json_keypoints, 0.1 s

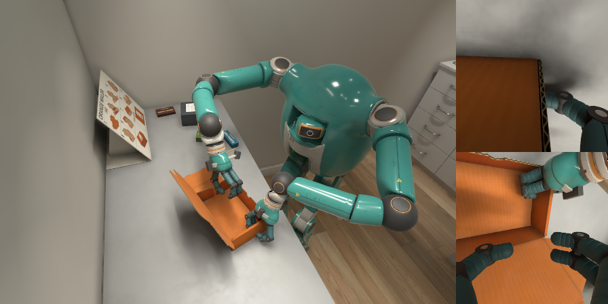R 558 30 153, 12 53 -84, -3 84 53, 43, tips 0 -31 129, 12 30 131, -12 29 131. L 518 131 4, 36 -4 -93, 12 99 0, 5, tips 0 13 127, 12 -9 126, -12 -8 128. Base. Camera 906 429 831, -48 -56 -68, -77 64 2
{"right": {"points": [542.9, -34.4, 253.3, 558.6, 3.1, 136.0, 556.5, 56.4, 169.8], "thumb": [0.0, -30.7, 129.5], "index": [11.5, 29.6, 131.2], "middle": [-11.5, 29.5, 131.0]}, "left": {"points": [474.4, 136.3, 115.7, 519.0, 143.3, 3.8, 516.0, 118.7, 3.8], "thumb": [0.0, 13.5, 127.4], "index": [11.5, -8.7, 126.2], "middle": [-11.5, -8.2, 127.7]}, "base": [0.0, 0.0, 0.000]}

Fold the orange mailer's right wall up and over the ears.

{"right": {"points": [528.1, -77.7, 255.5, 541.2, -54.7, 134.0, 544.2, 3.3, 162.6], "thumb": [0.0, -32.1, 130.3], "index": [11.5, 30.4, 131.1], "middle": [-11.5, 30.3, 130.9]}, "left": {"points": [474.8, 137.4, 101.8, 518.0, 143.0, -10.4, 515.6, 123.1, -10.5], "thumb": [0.0, 4.5, 123.4], "index": [11.5, -5.2, 126.6], "middle": [-11.5, -2.2, 125.7]}}
